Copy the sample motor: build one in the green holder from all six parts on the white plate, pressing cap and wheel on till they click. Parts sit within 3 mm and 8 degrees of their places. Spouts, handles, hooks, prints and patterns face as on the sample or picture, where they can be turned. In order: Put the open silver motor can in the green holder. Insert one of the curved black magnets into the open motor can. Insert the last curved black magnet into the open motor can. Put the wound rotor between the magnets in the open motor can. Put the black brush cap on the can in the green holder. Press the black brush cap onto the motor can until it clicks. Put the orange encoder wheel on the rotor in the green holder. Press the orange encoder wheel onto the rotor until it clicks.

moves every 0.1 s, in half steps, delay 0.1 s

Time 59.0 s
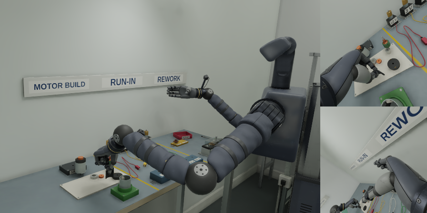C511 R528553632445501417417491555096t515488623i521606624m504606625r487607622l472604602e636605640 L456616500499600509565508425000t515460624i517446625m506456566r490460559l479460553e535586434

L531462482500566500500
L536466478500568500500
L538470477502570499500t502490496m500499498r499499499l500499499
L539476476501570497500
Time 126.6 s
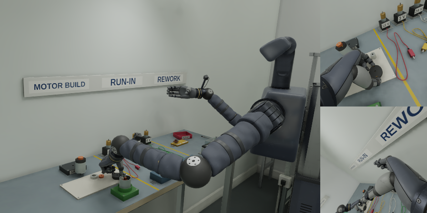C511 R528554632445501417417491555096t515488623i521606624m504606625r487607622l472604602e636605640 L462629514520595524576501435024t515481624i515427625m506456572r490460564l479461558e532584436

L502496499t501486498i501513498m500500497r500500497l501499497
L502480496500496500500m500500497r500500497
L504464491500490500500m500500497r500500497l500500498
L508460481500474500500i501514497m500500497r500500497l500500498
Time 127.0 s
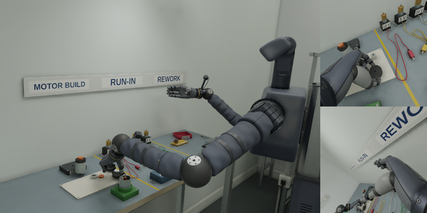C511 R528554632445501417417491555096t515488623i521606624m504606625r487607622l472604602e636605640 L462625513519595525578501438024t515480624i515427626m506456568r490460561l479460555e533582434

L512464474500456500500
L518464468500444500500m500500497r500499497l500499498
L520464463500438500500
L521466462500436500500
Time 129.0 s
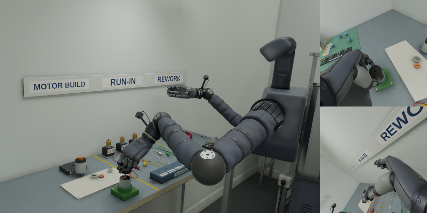C511 R528553632445501417417491555096t515488623i521606624m504606625r487607622l472604602e636605640 L475607485476595520565501576024t514480624i514427625m506455563r490457556l478458551e538574423

L499510503
L500512500
L500516500
L500518500
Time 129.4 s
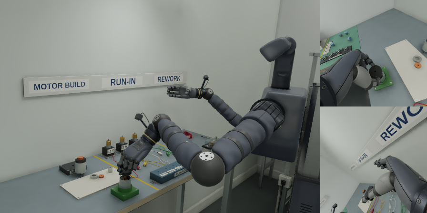C511 R528554632445501417417491555096t515488623i521606624m504606625r487607622l472604602e636605640 L475610485476595519564501577024t514480624i514427625m506455563r490457556l478458551e538575424

L500518500
L502516499
L502512499
L500508500
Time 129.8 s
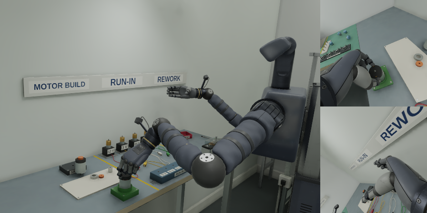C511 R528554632445501417417491555096t515488623i521606624m504606625r487607622l472604602e636605640 L475613485476595519564501577024t514480624i514427625m506455563r490457556l478458551e539576424

hold
hold
L500502500500496500500
L500502500500492500500t501490498i502510498
L500500500t500497500i500503500
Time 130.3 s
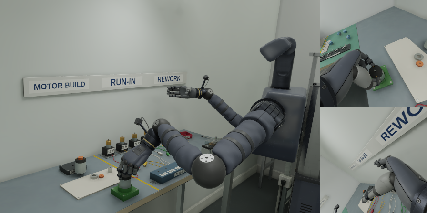C511 R528553632445501417417491555096t515488623i521606624m504606625r487607622l472604602e636605640 L475614485475595519563501578024t514480624i514427625m506455563r490457556l478458551e538577424

Lt500501500i500499500
Lt500502500i499498500
L500500500t500503500i500497500
L500498500t500503500i500497500
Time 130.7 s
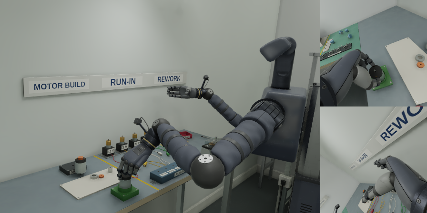C511 R528554632445501417417491555096t515488623i521606624m504606625r487607622l472604602e636605640 L475614485475595519561501579028t514483624i514425625m506455563r490457556l478458551e538578425

L500494500i500497500m500500501
L500488500i500498500m500501505r500500503l500501501
L502484499t501500500m500500506r500503506l501502505
L502484499499500498500m500500506r500501504l501501504
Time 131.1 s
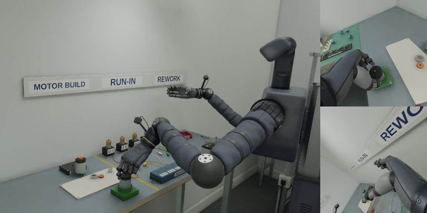C511 R528553632445501417417491555096t515488623i521606624m504606625r487607622l472604602e636605640 L475612485475595519561501579031t514485624i514422625m506456567r490458559l478460552e538577425

L500486500497500495500t501495500i501505500m500500507r500502507l501501507
L499494503496500493500t501488500i501513500
L499500503495500491500t500488500
L500500500496500493500t500489500i501513500
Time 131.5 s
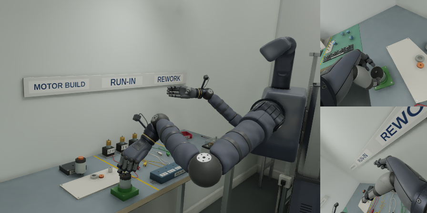C511 R528554632445501417417491555096t515488623i521606624m504606625r487607622l472604602e636605640 L475610485480597516561500579016t515475624i515432626m506456574r490460566l479461559e536577427

Lt500491500i500506500
Lt500497500i500505500
Lt500497500
Lt500499499i500503499
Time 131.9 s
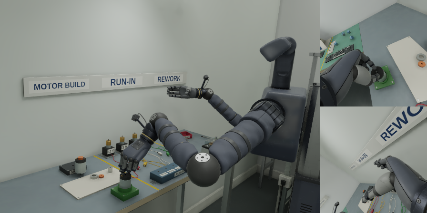C511 R528553632445501417417491555096t515488623i521606624m504606625r487607622l472604602e636605640 L475610485481597515561500579006t515468624i516439626m506456574r490460566l479461559e536578427

Lt500494499i501507498m500500499r500500499l500500499
Lt500499500i500502500m500501500r500500501l500500501
Lt500496499i501505499m500500499r500500499l500500499
L500502500t500492497i501507497m500500497r500500497l500500497
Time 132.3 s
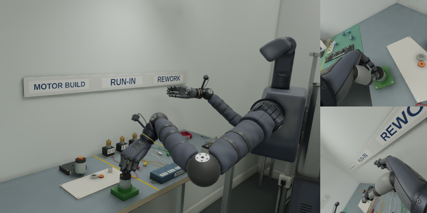C511 R528553632445501417417491555096t515488623i521606624m504606625r487607622l472604602e636605640 L475610485481597515561500579000t515465624i516444625m506457573r490460566l479461559e536578427

L500506500t499501501i499497501m500500501r500500501l500500501
L500510500i499493502r500500502l500500501
L500512500t500506502i499492502m500500502r500500502
L500514500i499495501
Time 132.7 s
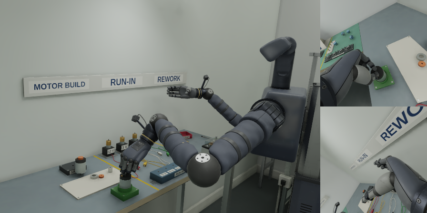C511 R528553632445501417417491555096t515488623i521606624m504606625r487607622l472604602e636605640 L475611485481597515561500579000t515463624i516443625m506456574r490460566l478461559e536578427

L499518498
L499522498t500505501i499495501
L500526500i499495501
L500532500t500506502i499494501
